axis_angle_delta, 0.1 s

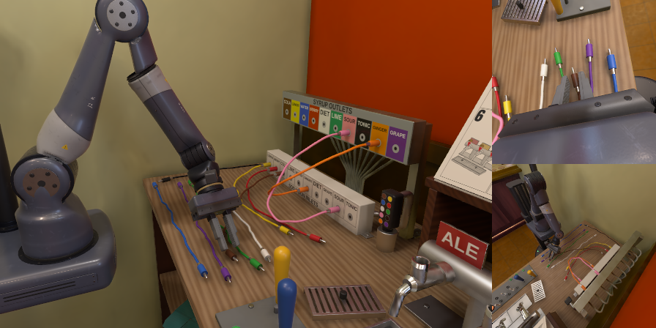R 409 -172 914, 10 -66 -75, -99 -15 0, 20. Base. Camera 164 -813 1335, 38 86 -32, 91 -41 0

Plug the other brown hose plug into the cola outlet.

position: -0.1 0.0 -1.2; rotation: 0.15 0.10 0.98 0.6
base: 0.0 0.0 0.0
